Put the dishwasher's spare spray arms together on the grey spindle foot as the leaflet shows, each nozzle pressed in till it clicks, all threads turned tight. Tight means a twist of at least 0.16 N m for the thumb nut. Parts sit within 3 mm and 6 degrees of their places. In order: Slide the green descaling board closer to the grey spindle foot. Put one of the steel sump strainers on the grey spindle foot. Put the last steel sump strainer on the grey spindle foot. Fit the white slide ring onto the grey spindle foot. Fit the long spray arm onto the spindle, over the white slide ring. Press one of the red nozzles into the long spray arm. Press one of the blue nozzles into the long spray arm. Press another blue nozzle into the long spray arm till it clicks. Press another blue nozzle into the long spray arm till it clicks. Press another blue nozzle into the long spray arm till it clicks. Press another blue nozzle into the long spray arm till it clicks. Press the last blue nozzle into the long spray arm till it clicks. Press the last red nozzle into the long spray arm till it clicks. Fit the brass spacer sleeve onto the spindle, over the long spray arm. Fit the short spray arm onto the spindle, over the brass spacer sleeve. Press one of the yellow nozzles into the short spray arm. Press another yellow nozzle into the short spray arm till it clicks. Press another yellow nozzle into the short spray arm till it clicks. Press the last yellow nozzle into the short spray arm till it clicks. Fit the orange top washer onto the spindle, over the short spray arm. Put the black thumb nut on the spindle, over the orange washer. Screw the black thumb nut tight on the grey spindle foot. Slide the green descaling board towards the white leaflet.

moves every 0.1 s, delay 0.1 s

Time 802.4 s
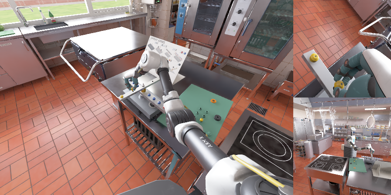C544 R475614386499600500410499544008t515535624i524558625m505559625r490543556l478542551e528598314 E483544

R501506500498500504500
R501509499498500503500
R500509499
R501505500
R502501501
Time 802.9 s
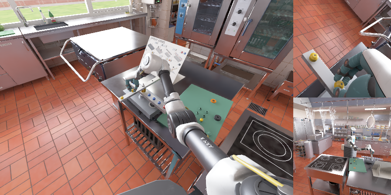C544 R476618387496600498410497544008t515535624i524558625m505559625r490543556l478542551e530599313 E483544

R502500500502500498500
R499502499504500495500
R498504497505500493500
R498506497506500492500
hold
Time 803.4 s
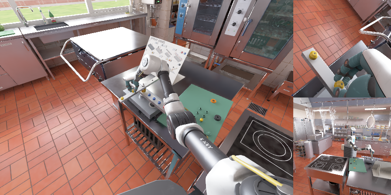C544 R476619387501600503410500544008t515535624i524558625m505559625r490543556l478542551e529600313 E483544

hold
R500503499500500499500
hold
hold
R500506499501500499500
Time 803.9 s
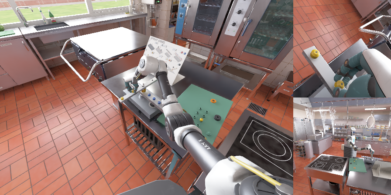C544 R476619387505600506410502544008t515535624i524557625m505559625r490543556l478542551e528601312 E483544

R500509499501500498500
R501511499
R501513499500500498500
R501513500
R501511500t503522492m500490496
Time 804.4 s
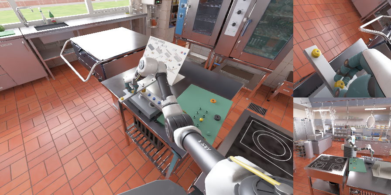C544 R476620388506599509410502544008t515535624i524557625m505559625r490543556l478542551e527602312 E483544

R501506500498501500500
R501500500497501501500
R502496501494500505500
R503493501492500509500t502516494i498492497m500492496
R503492500494500507500t500505498i499497499m500497499
